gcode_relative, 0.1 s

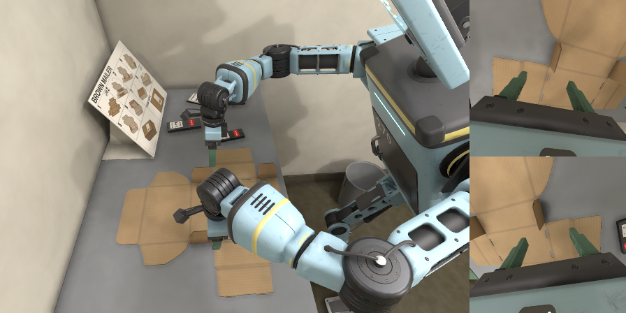R 611 -125 109, 8 14 -99, 0 -99 -14, 83. L 610 152 110, 8 -15 -99, 1 -99 15, 80. Base. Camera 591 559 801, -6 -69 -72, -100 8 0

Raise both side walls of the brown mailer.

T1 G91 G1 X-13.0 Y-17.3 Z-6.6 A-0.8 B0.8 C-0.1 S110.0
T2 G91 G1 X-13.6 Y16.8 Z-6.7 A0.8 B0.9 C-0.2 S110.0
